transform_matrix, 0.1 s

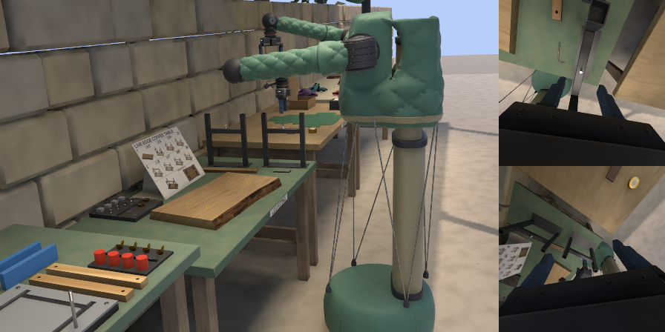R 600 -541 1291, 1 0 -100, -78 -63 0, 110. L 505 -334 1035, 0 0 -100, -7 -100 0, 60. Base. Camera -12 2325 1491, 25 -93 -27, -97 -25 -6
right matrix: 0.625 -0.781 0.006 0.600 -0.781 -0.625 -0.003 -0.541 0.006 -0.003 -1.000 1.291; gripper: 0.110
left matrix: 0.997 -0.071 0.003 0.505 -0.071 -0.997 0.002 -0.334 0.003 -0.002 -1.000 1.035; gripper: 0.060
base: 0.000 0.000 0.000

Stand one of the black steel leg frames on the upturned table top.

right matrix: 0.625 -0.781 0.006 0.600 -0.781 -0.625 -0.002 -0.540 0.005 -0.003 -1.000 1.291
left matrix: 0.997 -0.071 0.004 0.506 -0.071 -0.997 0.000 -0.331 0.003 -0.001 -1.000 0.992
